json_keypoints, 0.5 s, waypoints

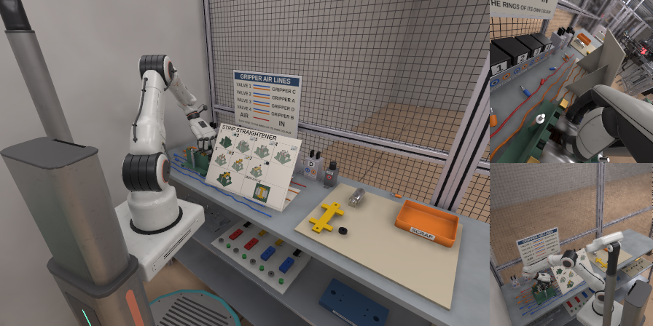R 601 148 83, 2 9 -100, -27 -96 -9, 31, tips 22 42 176, 34 93 178, 9 94 177, -14 57 87, -30 57 78. Base. Camera -408 -561 640, 80 39 -45, 43 -90 -2
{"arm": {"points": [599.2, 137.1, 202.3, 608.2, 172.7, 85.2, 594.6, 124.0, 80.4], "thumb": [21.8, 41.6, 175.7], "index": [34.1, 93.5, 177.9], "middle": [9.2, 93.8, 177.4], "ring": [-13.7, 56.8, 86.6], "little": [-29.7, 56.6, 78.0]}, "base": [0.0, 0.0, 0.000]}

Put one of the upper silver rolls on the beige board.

{"arm": {"points": [599.4, 136.7, 239.0, 606.4, 165.2, 121.3, 596.8, 130.6, 117.9], "thumb": [26.6, 85.1, 157.9], "index": [30.8, 69.7, 169.9], "middle": [8.0, 72.0, 168.4], "ring": [-14.6, 58.5, 80.3], "little": [-30.3, 58.4, 73.2]}, "base": [0.2, 0.0, 0.000]}
